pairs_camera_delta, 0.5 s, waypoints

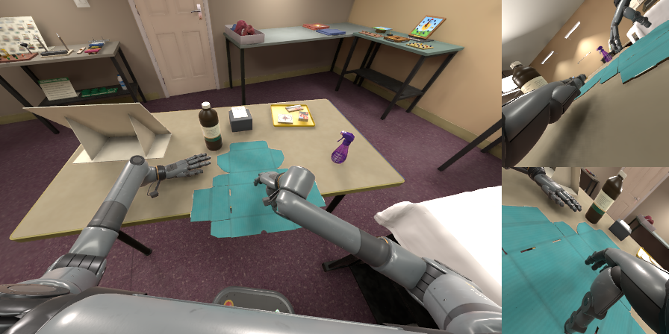R 58 105 637, -2 67 74, -43 -67 60, 96, tips 17 -16 120, 29 109 121, 6 110 123, -18 110 119. L -252 42 775, 47 34 81, -73 66 15, 29, tips 59 -103 74, 33 -143 96, 6 -153 101, -22 -144 97. Base. Head 6 49. Camera 1308, 0 -66 -75

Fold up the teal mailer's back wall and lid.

R: position x=-19 y=+64 z=-20 rotation rx=+0.4 ry=-2.9 rz=+0.4 thumb thumb_x=+0 thumb_y=+0 thumb_z=+0 index index_x=+0 index_y=+0 index_z=+0 middle middle_x=+0 middle_y=+0 middle_z=+0 ring ring_x=+0 ring_y=+0 ring_z=+0 | L: position x=+1 y=-1 z=+4 rotation rx=+0.0 ry=+0.3 rz=+0.4 grip=-1 thumb thumb_x=+1 thumb_y=+1 thumb_z=+0 index index_x=+0 index_y=+0 index_z=+0 ring ring_x=+0 ring_y=+0 ring_z=+0 | base forward=+0 left=+0 turn_left=+0.0 | head pan=-0.1 tilt=+0.0
